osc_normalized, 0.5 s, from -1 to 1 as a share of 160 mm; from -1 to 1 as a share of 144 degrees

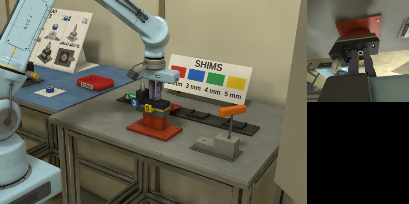R 474 -216 120, 1 0 -100, 9 -100 0, 12. Base. Camera -461 -858 522, 77 53 -35, 57 -82 2

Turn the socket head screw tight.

[0.033, -0.018, -0.001, 0.001, 0.002, -0.441, 1.00, 0.000, 0.000, 0.000]
